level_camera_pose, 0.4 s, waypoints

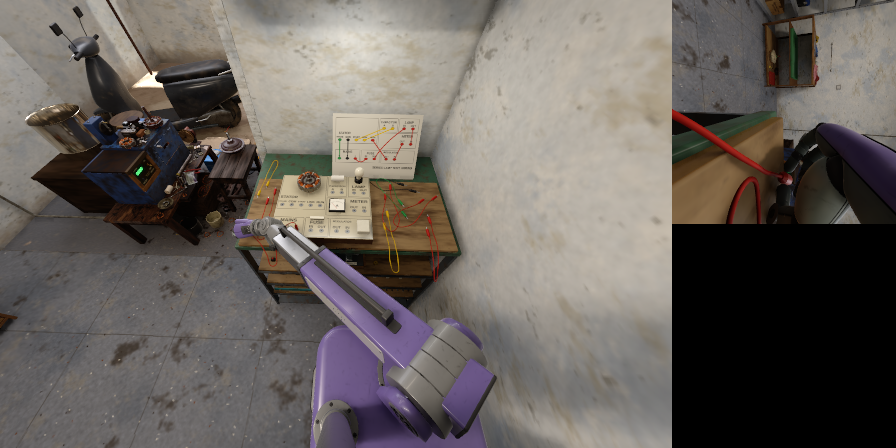R -384 800 541, -26 69 67, -95 -5 -32, 2, tips 16 33 104, 18 64 105, 7 36 87, -9 32 79, -18 32 70. Base. Head 2 55. Camera 1666, 0 81 58, 100 0 0
R404700385474569567405495468002t500500500i500500500m500500500r500500500l500500500 B500500500 E500500

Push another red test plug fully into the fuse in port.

R404701386474569567405495468000t502504500i501494499r500500499l500500501
